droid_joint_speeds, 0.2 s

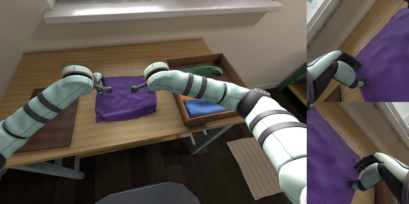R joints 66 39 -56 103 57 -101 104, 582 -91 17, 5 -1 -100, 100 -6 5, 33, tips 13 17 104, 18 62 105, 3 62 105. L joints 57 37 -41 101 53 -95 81, 599 114 17, 5 0 -100, -100 8 -5, 34, tips 13 -16 105, 18 -63 106, 3 -63 105. Torso joints 155. Base. Camera 199 -16 493, 53 -14 -84, -18 -98 5

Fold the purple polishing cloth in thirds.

[-0.02, 0.00, -0.01, -0.01, -0.04, 0.03, -0.01, 0.59, 0.000, 0.000, 0.000, 0.000, 0.000, 0.000, 0.000, 0.000, 0.000, -0.01, 0.00, -0.01, -0.01, -0.03, 0.03, -0.01, 0.58, 0.000, 0.000, 0.000, 0.000, 0.000, 0.000, 0.000, 0.000, 0.000, 0.000, 0.000, 0.000, 0.00]
